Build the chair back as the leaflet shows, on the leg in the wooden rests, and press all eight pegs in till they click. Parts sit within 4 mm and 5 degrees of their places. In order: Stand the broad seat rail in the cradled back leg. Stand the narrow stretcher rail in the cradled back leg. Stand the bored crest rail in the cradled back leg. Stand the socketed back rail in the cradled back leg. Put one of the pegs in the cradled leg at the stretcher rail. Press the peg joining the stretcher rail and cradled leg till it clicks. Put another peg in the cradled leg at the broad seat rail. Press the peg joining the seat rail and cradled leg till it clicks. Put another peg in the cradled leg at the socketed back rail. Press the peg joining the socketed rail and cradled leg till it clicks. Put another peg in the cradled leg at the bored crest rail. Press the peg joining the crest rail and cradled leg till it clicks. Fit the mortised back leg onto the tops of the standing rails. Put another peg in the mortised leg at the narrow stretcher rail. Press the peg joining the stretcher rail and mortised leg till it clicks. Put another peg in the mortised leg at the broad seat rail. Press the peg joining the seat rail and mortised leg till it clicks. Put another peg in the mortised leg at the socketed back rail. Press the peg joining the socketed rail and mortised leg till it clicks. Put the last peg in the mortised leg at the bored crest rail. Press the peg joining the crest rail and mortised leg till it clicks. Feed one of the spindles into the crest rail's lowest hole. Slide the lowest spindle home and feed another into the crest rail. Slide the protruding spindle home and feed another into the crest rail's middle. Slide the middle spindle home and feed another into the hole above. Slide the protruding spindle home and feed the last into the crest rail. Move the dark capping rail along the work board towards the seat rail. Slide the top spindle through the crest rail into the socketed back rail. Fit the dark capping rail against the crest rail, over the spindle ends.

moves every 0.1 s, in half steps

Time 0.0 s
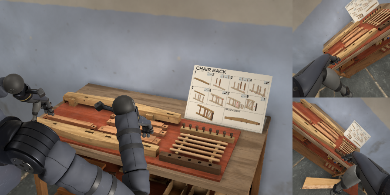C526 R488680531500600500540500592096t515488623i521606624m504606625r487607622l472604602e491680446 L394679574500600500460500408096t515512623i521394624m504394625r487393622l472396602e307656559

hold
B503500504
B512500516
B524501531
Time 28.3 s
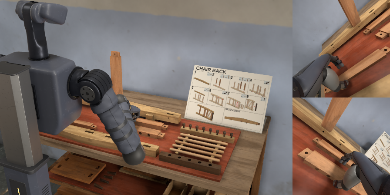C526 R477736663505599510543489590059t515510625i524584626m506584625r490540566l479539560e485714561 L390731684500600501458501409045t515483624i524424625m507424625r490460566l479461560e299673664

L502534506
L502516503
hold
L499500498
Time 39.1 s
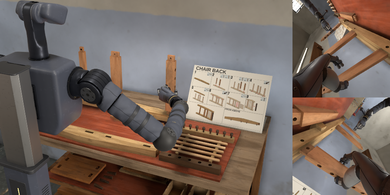C526 R530698678534499594406500534040t516520624i524574625m506575625r490543556l478542551e515689550 L406693724541500591409500541047t515484624i524423625m507422625r490460563l479461558e293665663

R500504500 Lr500500502l500500502
Lr500500502
Lr500500502
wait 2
Lt504498501i500496500
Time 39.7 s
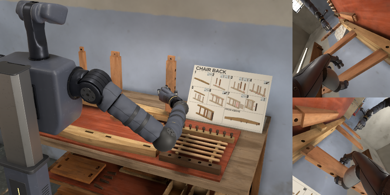C526 R530699678534499594406500534040t516520624i524574625m506575625r490543556l478542551e515690550 L406693724541500591409500541047t515484624i524423625m507422625r490460566l478461560e293665663

Lt529483498i501480499m500488502r500501505l501500501
Lt550461486i502459491m499461500r498491535l500499516
Lt549441468i502446478m498440488r494449554l493478540
Lt521433456i501458477m498441477r492404532l482437537
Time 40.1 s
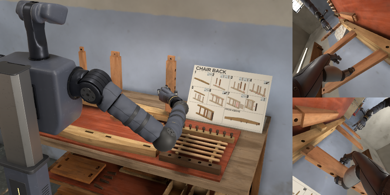C526 R530699679534499594406500534040t516520624i524574625m506575625r490543556l478542551e515690550 L406693725541500591409500541051t563451614i526384618m506386626r488452601l479460578e293665663

Lt493445460i500478484m498462477r493404498l481422512
Lt485468476i500491491r498441477l486442491
Lt490488492i501497498m500497497l496477488
Lt498504506i502504505m500520514r501505504l499497498
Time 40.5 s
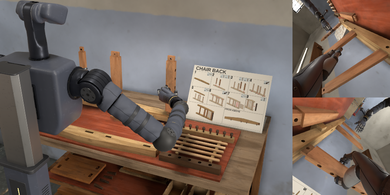C526 R530699679534499594406500534040t516520624i524574625m506575625r490543556l478542551e515690550 L406693724541500591409500541028t559397574i526360600m504348604r482357600l460384592e293665663

Lt493512514i502518515m500576519r504554522l502519511
Lt484518517i502523517m501607483r507597498l512563505
Lt477518513i502518512m501587448r507593457l518577474
Lt481513508i501510506r503553441l514557456
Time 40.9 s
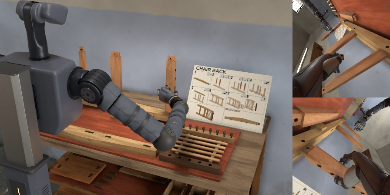C526 R530699679534499594406500534040t516520624i524574625m506575625r490543556l478542551e515690550 L406693725541500591409500541000t544414592i529381617m505454597r489451602l470444598e293665663

Lt490507502i500509504l507519458
Lt496502500m500501493l503501483
Lt499502501m500499494r500499494l502499494
R500502500 L505502497496498498500t500502501l501499497
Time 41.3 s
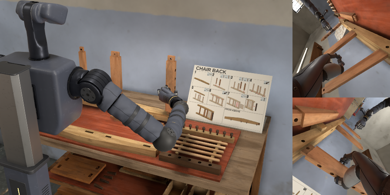C526 R530699679534499594406500534040t516520624i524574625m506575625r490543556l478542551e515690550 L406693724541500591409500541000t533420594i529389621m505461568r490463562l478463557e293665663

R498508501 L517504489491494497500t500502500
R498512501 L529508478484488494500
R499514498t503535488i497481495m500482493 L541514471477482491500
R501516497 L547518469473480489500
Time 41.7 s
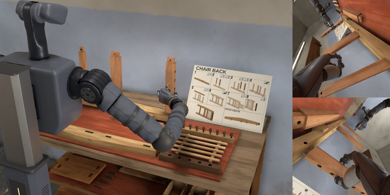C526 R530701679534499594406500534040t516520624i524574625m506575625r490543556l478542551e514691550 L412695721534509594406509533000t533422594i529390621m505460564r490462559l478462555e298668666

R502514499 L550520467471480488500
R501510502t504536488 L549520465471478488500
Rt503538487i498480495m499482493 L549520465471478488500e562534521
L549520465471480488500e564536517
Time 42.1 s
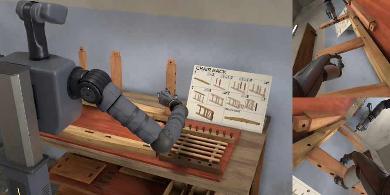C526 R530703679534499594406500534040t516519624i524574625m507574625r490543556l478542551e513692551 L422700713520528594404523514000t533422594i529390621m505460564r490462559l478462555e310676671

L552516466472480487500e568542512
L552518466471478488500e572544507
L551518468471478488500
L551518468472478487500
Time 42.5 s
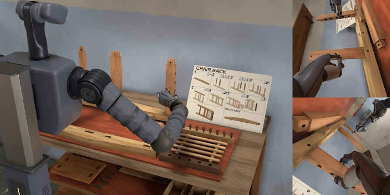C526 R530703679534499594406500534040t516519624i524574625m507574625r490543556l478542551e513692551 L433705706509547588406532492000t533422594i529390621m505460564r490462559l478462555e326685672

L548518468472478487500
L548518468471480488500
L549520470471480488500e575532486
L549518470472478487500e577528482
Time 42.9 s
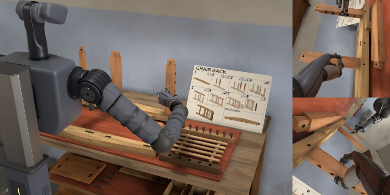C526 R530704679534499594406500534040t515519624i524574625m507574625r490543556l478542551e513692551 L443710698501565576412537469000t533422594i529390621m505460564r490462559l478462555e342694669

L549518470472478487500
L549518470471480488500
L549518470471480488500
L549518470472478487500
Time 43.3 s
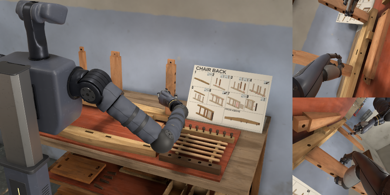C526 R530704679534499594406500534040t515519624i524574625m507574625r490543556l478542551e513692551 L454715691496580560422535448000t533422594i529390621m505460564r490462559l478462555e358699663

L549520470472478487500
L548520471472480487500
L548520471472480487500e558506468
L547520469471480488500e558496478
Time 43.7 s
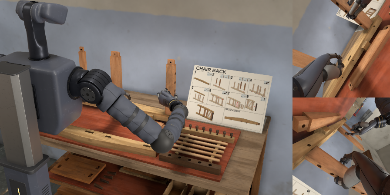C526 R530704679534499594406500534040t515519624i524574625m507574625r490543556l478542551e513692551 L465720683496592540436528429000t533422594i529390621m505460564r490462559l478462555e372702655

L546520472471478488500e552484492
L546520472472478487500e549476501
L548520471472480487500e545472503
L544532476473482489500e538474503
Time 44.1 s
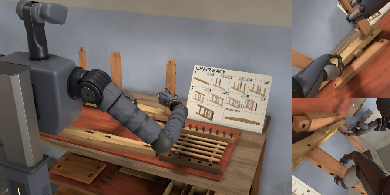C526 R530704679534499594406500534040t515519624i524574625m507574625r490543556l478542551e513692551 L475725676500598519450516415000t533422594i529390621m505460564r490462559l478462555e383698654

L537550487479484490500e528478506
L525554498487490494500e517482511
L512544504493496497500e507484514
L504528507e502486513
